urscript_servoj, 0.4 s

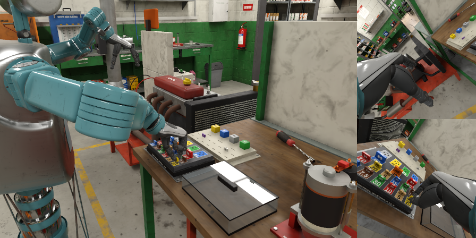R joints 105 75 -120 138 -150 64 -93, 432 -292 61, 8 -1 -100, 99 -8 8, 0, tips 15 39 124, 17 54 125, 7 45 63. L joints 98 47 -56 128 73 -109 71, 443 187 288, 0 0 -100, -100 0 0, 96, tips 15 12 123, 21 -106 124, 4 -106 125. Torso joints 287. Base. Camera 72 -958 480, 45 82 -36, 87 -49 -2
servoj([1.8385, 1.3084, -2.0933, 2.4119, -2.6241, 1.1251, -1.6318]) # right
rq_move(255) # right
set_thumb([0.015, 0.039, 0.124]) # right
set_index([0.017, 0.054, 0.125]) # right
set_middle([0.007, 0.045, 0.063]) # right
servoj([1.7059, 0.8156, -0.9731, 2.2291, 1.2710, -1.8959, 1.2323]) # left
rq_move(0) # left
set_thumb([0.015, 0.012, 0.123]) # left
set_index([0.021, -0.106, 0.124]) # left
set_middle([0.004, -0.106, 0.125]) # left
set_torso([0.287])
set_base([0.000, 0.000, 0.0000])

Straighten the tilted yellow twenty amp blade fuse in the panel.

servoj([1.8167, 1.2990, -2.0993, 2.4001, -2.6521, 1.1158, -1.6150]) # right
set_thumb([0.017, 0.052, 0.120]) # right
set_index([0.018, 0.042, 0.120]) # right
servoj([1.7060, 0.8142, -0.9741, 2.2271, 1.2699, -1.8957, 1.2315]) # left
set_base([0.000, 0.000, -0.0001])
